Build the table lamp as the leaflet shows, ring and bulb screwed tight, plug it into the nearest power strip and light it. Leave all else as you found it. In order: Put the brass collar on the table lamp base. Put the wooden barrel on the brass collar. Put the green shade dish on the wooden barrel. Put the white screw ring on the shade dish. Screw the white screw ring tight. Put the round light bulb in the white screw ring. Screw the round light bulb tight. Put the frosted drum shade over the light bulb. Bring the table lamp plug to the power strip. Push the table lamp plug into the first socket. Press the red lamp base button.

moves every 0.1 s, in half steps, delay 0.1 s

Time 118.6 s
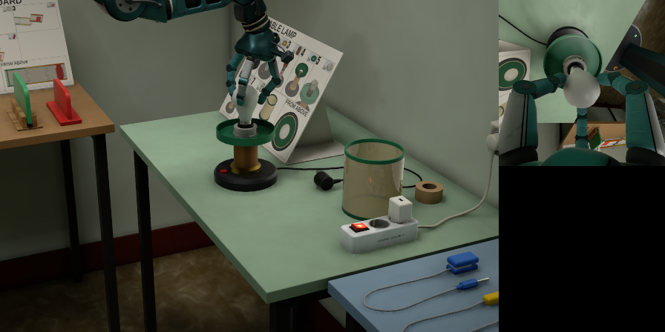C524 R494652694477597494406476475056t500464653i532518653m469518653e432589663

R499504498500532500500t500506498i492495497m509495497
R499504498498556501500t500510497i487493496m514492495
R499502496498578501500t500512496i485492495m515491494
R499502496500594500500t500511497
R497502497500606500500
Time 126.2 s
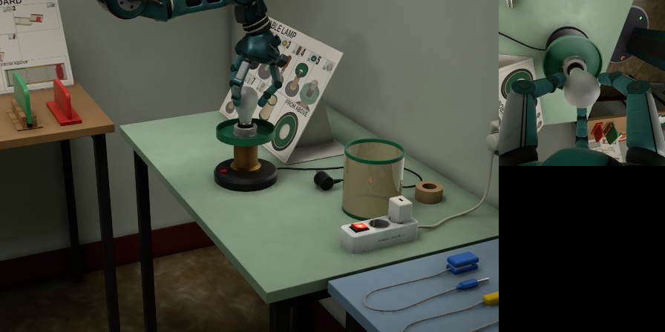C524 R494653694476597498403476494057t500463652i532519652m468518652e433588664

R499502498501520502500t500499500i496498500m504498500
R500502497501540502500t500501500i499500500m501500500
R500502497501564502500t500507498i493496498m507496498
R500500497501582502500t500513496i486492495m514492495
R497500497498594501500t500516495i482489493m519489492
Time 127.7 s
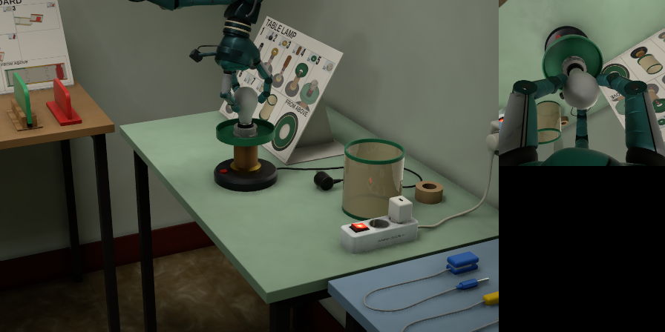C524 R494654695519597517572474565052t500466652i529517652m470517652e438580666

R496500501500604503500
R496500501500604503500
R496500501501606502500
R496500501503606500500
R497500503503606500500
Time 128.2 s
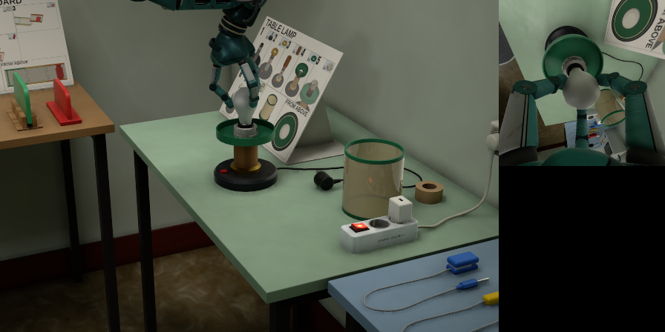C524 R494654694525597493593475475052t500466652i530517652m470517652e438581665

R497500503501606502500
R497498503501606502500
R498498501502606499500
R500498503502604499500
R500498503502596499500
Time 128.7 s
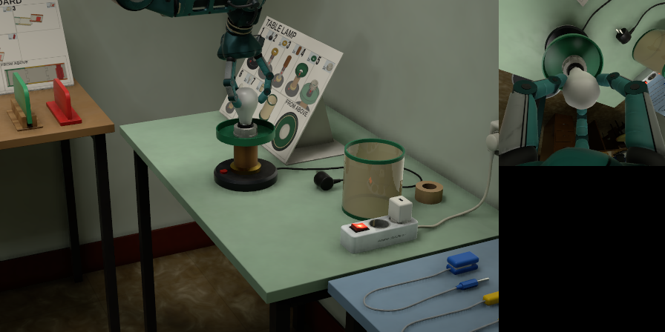C524 R494654694507597475530474408052t500465652i530517652m470517652e436584664

R498498501502584499500
R500498503502570499500
R503498503503558497500i482491494m516492494
R503500500502548496500
R504500502500538497500i480489493m515493494
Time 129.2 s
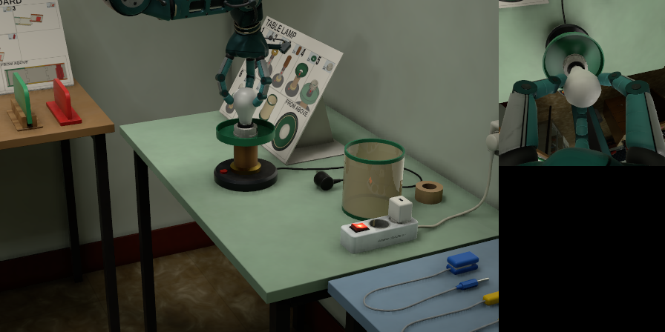C524 R494654695492597476472475407052t500465652i532518652m472516652e434587663

R503500500499524498500
R503500500502514499500i481490493m515493494
R502500499502510499500i481490493m516493494
Rt500513496m516493494
R500500500499508498500i481490494m516493494
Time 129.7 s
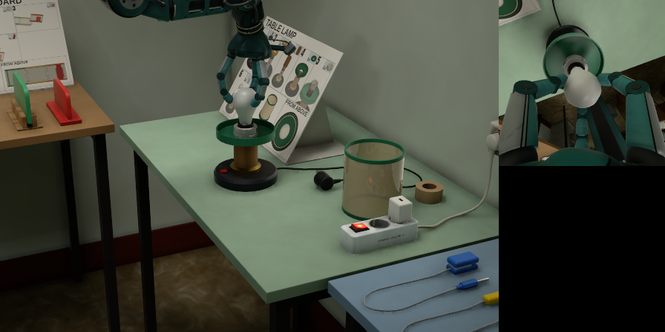C524 R494654695489597478462475411052t500466652i531518652m471516652e434587663

R500500500499510498500m516493494
R500500500500498500500m517493494
Rm517493494
Ri481489493m517493494
Ri480489493m517494494
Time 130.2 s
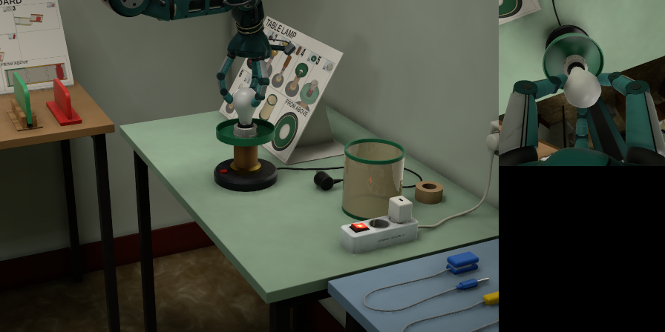C524 R494654695490597477462475411052t500466652i531518652m471517652e434587663

Ri480489493m517494494
Rt500510497i485492496m513495496
R500498500t500503499i495497499m505498499
Rt500499500i501500500m499500500
R500496500t500499500m499501500
R498492501t500498500i501501500m499501500
R491478511500498500500t500498500i502501500m498501500
R482462526500494500500t500495500i505503500m494503500
R469452547500490500500t500489500i510506500m489506500
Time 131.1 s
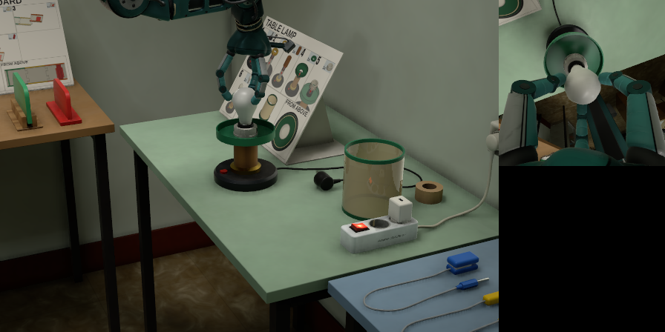C524 R493651696490597477463475411060t500462652i536521653m469518652e433588664

R458452565500486500500t500485500i515509499m486508500
R450464574500482500500t500483500i518510499m484509500
R449480578500480500500t500482500i515509500m483510500
R448490581500480500500t500482500i514508500m483510500
R448494581501480502500t500482500i513508500m484510500
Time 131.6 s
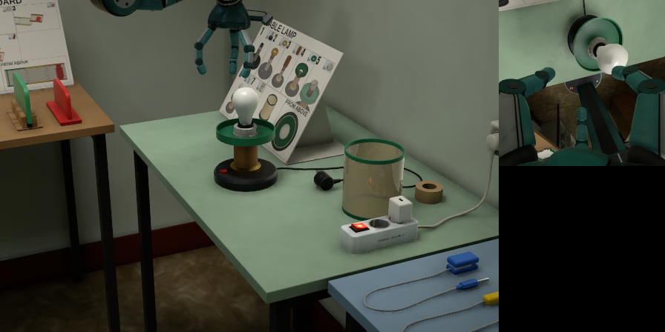C524 R481641715494597476477475406108t500439653i556532652m448530653e427588674

R448498581501480502500t500481500i514508500m484509500
R449500578500480500500t500488501i511506500m487508500
R457498566500484500500t500491500
R466498550500488500500t500496499
R484498527t500498499
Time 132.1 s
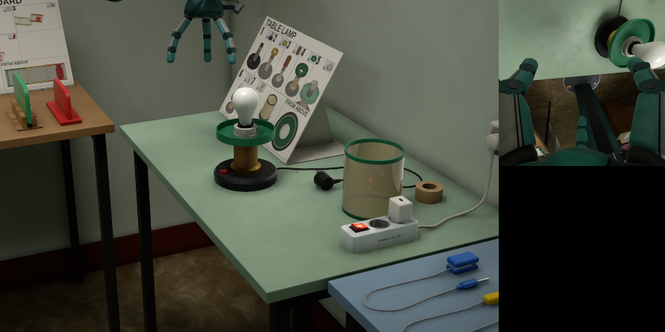C524 R468641735498597475494475403148t500416653i573542652m427542653e422582685

R495500507501498502500
R502500499
hold
hold
B500500494
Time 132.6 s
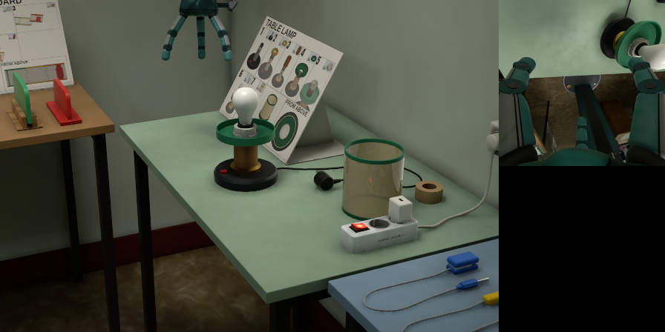C524 R466641737498597475496475403148t500415652i573542652m427542653e422581686

B500500484
B500500472
B500500461
R504498496 B500500451
B500500443
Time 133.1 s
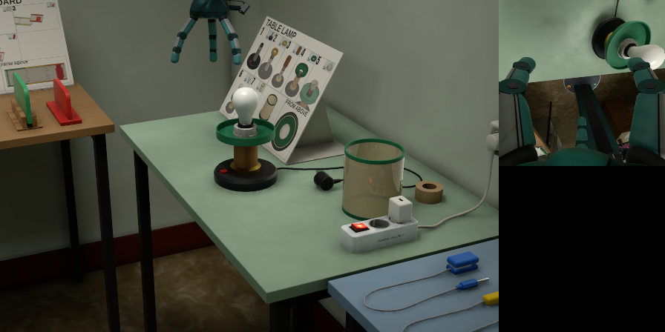C524 R477641726496597475487475404148t500415652i573542652m427542653e429581678

R501500499 B500500436
B500500430
R500500497 B500500426
B500500423
B500500423
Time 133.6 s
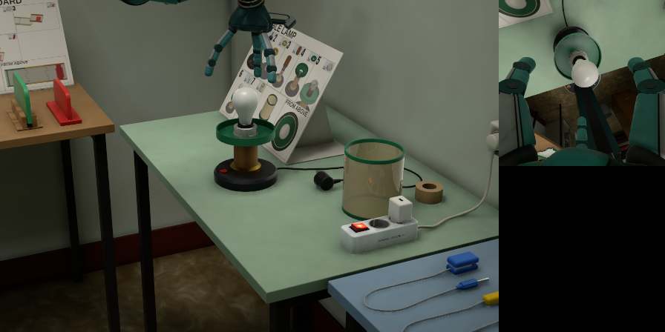C524 R499641691489597477462475411148t500415652i573542652m427542653e440582656

B500500424
B500500426
B500500431
B500500438
R500498502 B500500445
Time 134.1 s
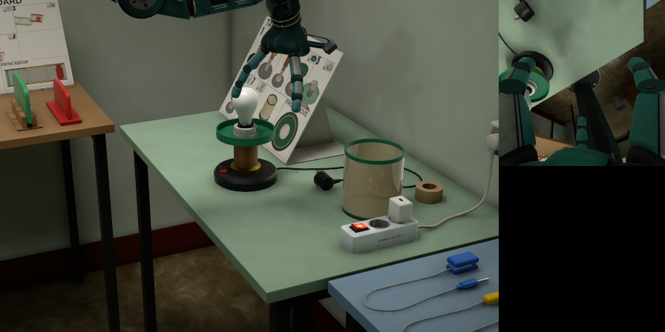C524 R512641648484597481439475425148t500415652i573542652m427542653e446582632

B500500454
R500500502 B500500464
R499500504 B500500475
B500500486
R500500504 B503500496
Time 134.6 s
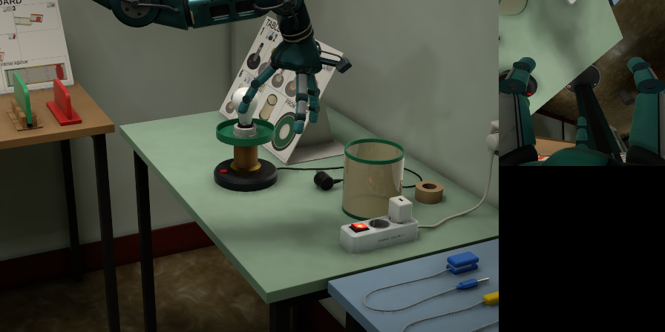C524 R513640626481597484429475434148t500415652i573542652m427542653e446582621

B511500500
B524500501
B537500501
B547500501
B555500500
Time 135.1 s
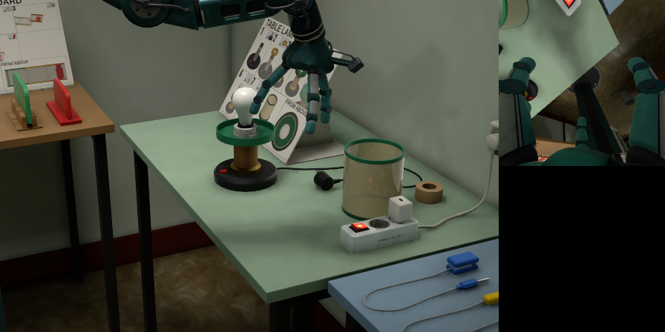C524 R524640622482597483429475434148t500415652i573542652m427542653e460582616

B560500500
B562500501
B560500501
B556500500
B549500500
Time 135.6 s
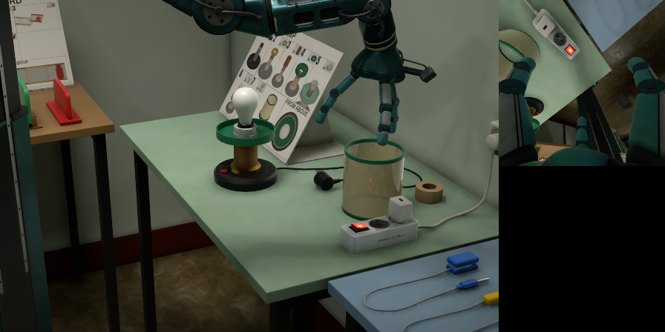C524 R556641611481597484429475434148t500415652i573542652m427542653e491582605

B540500500
B528500500
B515500500
hold
hold
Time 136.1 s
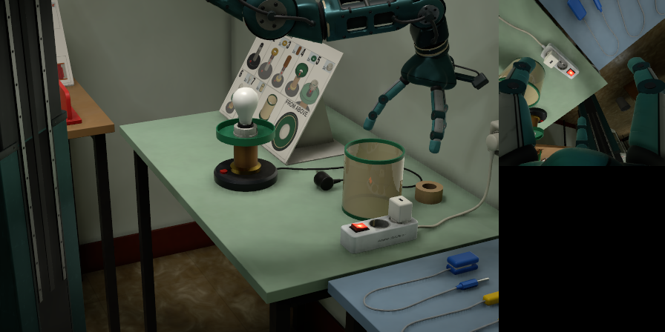C524 R572641605481597484429475434148t500415652i573542652m427542653e503581600

hold
hold
hold
hold
hold
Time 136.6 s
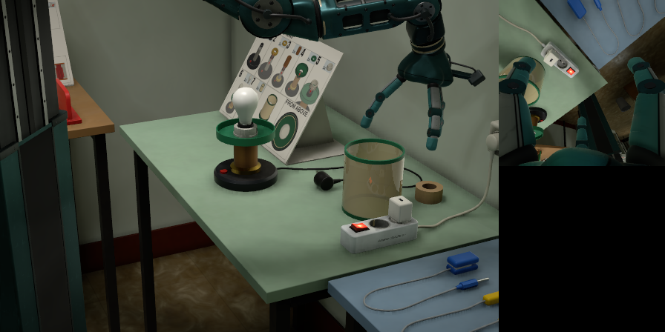C524 R571641606481597484429475434148t500415652i573542652m427542653e503582601

hold
hold
R498504500
R502518500e500518500
R502534498e500534500
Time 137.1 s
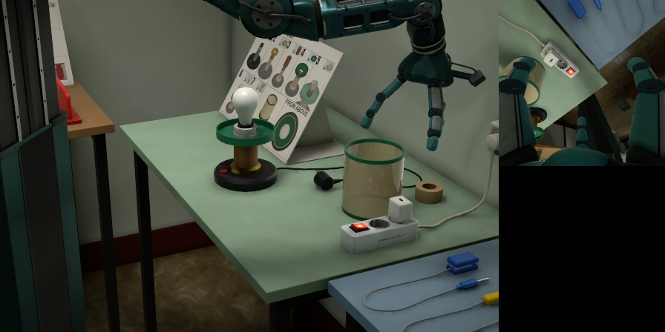C524 R570641606481597484429475434148t500415652i573542652m427542653e503583601

R500536500e500538500
R500526500e500528500
hold
hold
hold
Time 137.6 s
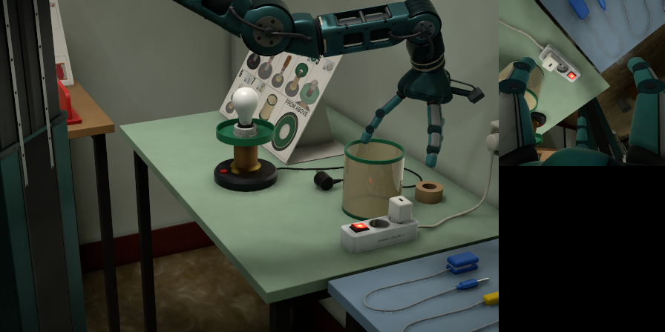C524 R571648606481597484429475434148t500415652i573542652m427542653e503589601

hold
R500502504
R496508528502500496500
R489516555506500495500
R484522579509498491500
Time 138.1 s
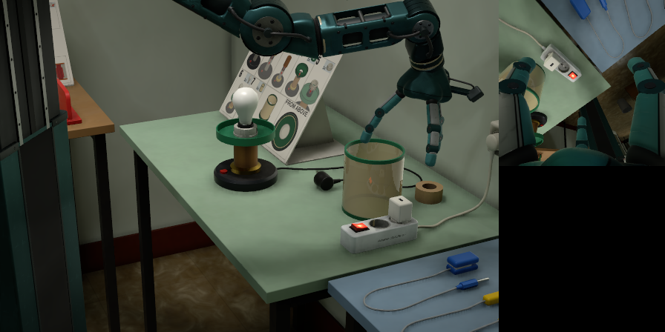C524 R570649610483597485429477434148t500415652i573542652m427542653e501592603

R480526597509498489500
R478530603509498489500
R480530603511498489500
R482530601511498489500
R482530597511500489500
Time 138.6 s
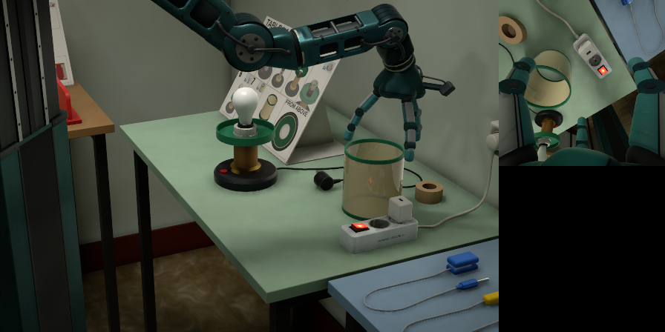C524 R565657637493600494428490431148t500415652i573542652m427542653e492601613

R483530583509500489500
R487528563507500493500
R493518534504500496500
hold
hold
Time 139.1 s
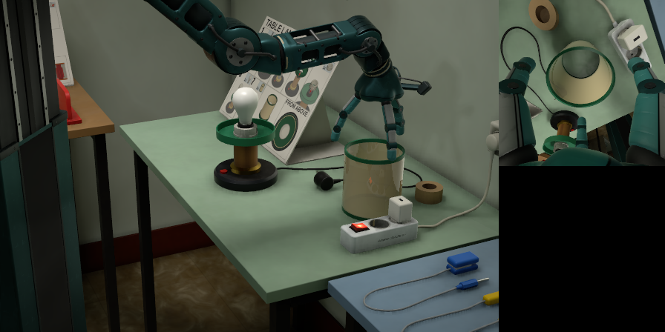C524 R562663654500600499428499431148t500415652i573542652m427542653e488603619

R500500498
hold
hold
R500516500t500507500i495497500m505497500
R500534498t500512500i490494500m510494500
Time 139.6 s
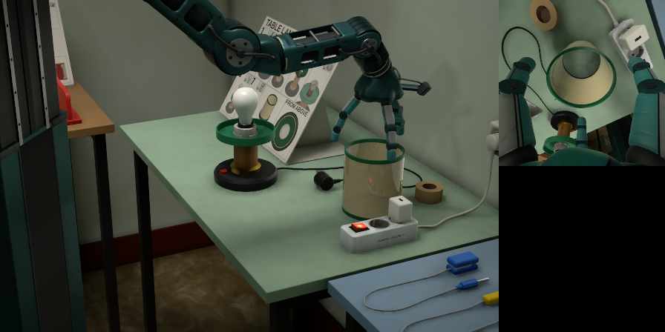C524 R562663654500600500428500431148t500415652i573542653m427542653e488603618

R502536498t500512500i490494500
R502530500t500509500i491495500m508495499
R500522500502500498500t500506500i491495500m509495499
R498516500t500505500i492495500m509495500
Rt500498500i501500500m501500500
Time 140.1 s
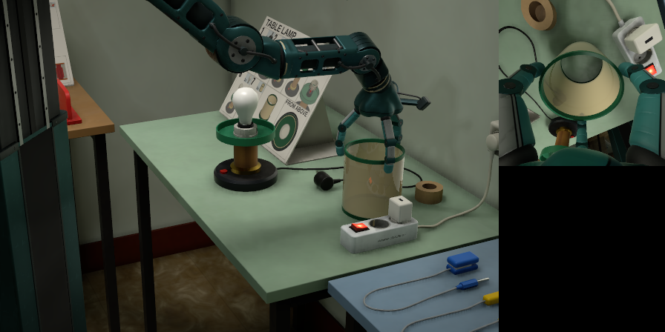C524 R562671654500600500428501431122t500430652i559534653m439535652e488603618

Rt500498501i496498501m505497502
R500506500t500502502i491495502m510494502
Rt500506502i487493502m513492502
Ri488493501
hold
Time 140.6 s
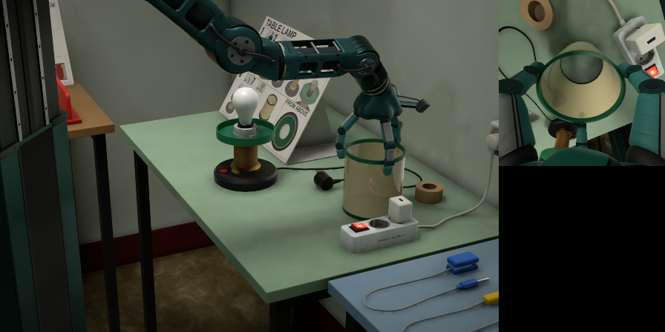C524 R562672653500600500428501431121t500429654i558534653m441534653e488602619

R498498502
R489478507500496500500
R477452516500494500500
R458432525500492500500
R439422533500488500500
R433420539500486500500
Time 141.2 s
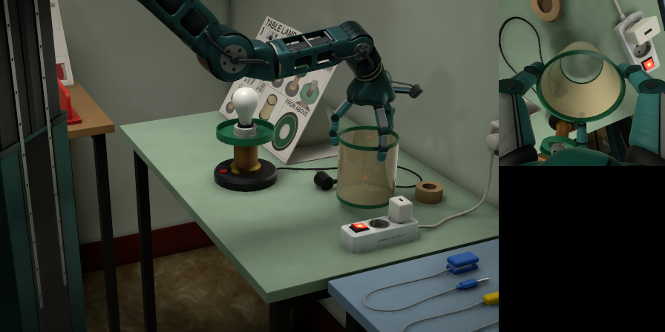C524 R557663657500600501431501428121t500429654i558534653m441534653e483607619

R433422539500486502500
R435424539500486502500
R434424541500484502500
R432424541500484502500
R432424541498484502500
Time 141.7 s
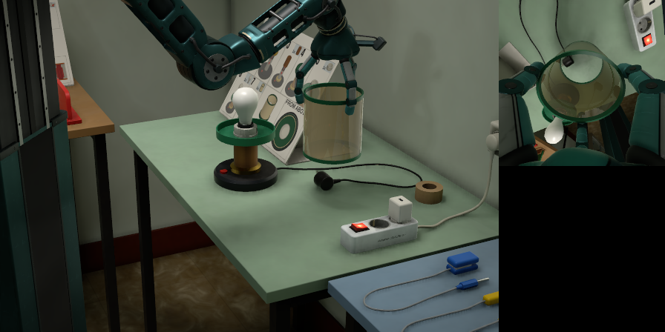C524 R537640668501600501443501418121t500429654i558534653m441534653e475611624

R432424541498484502500
R434422541500482502500
R434422541500482502500
R432428543500482502500
R424440546500478502500
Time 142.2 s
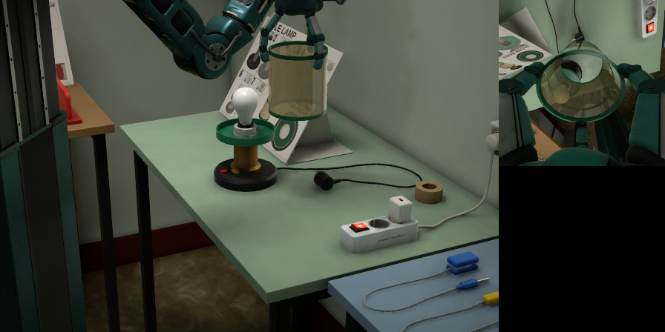C524 R518620679501600500456500410121t500429654i558534653m441534653e473607634

R418460547500476502500
R422504546500478502500
R432548541500482500500
R452580528500486500500
R468594517502490502500
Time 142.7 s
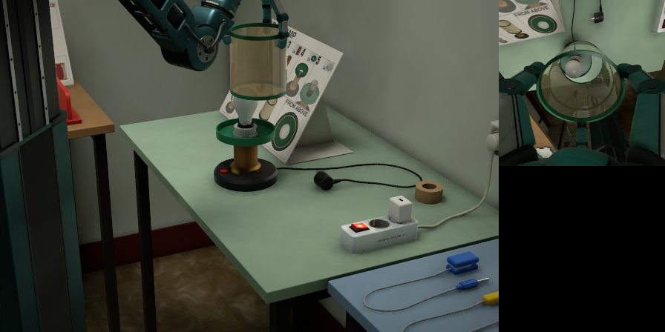C524 R498621691501600500475500403121t500429654i558534653m441534653e463611637

R481586509502494502500
R488566505
R494536503
hold
hold
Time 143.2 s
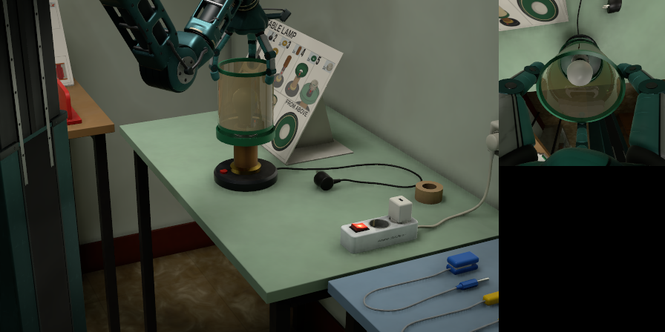C524 R494638693499600500478500402121t500429654i558534653m441534653e457617632

R500498500500498500500
hold
hold
R500498498
hold
R500502502
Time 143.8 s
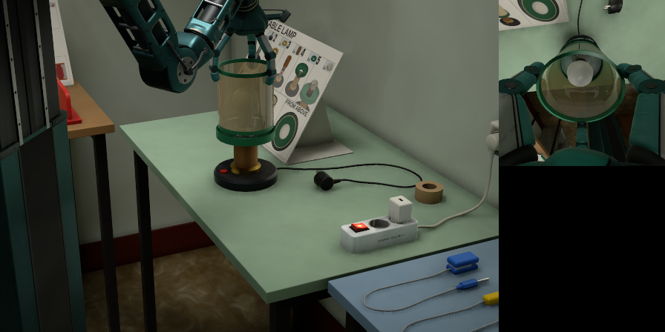C524 R495638693500600500479500402121t500429654i558534653m441534653e457616632

R500508504
R498514504
R498516502
R500516500
R500516500
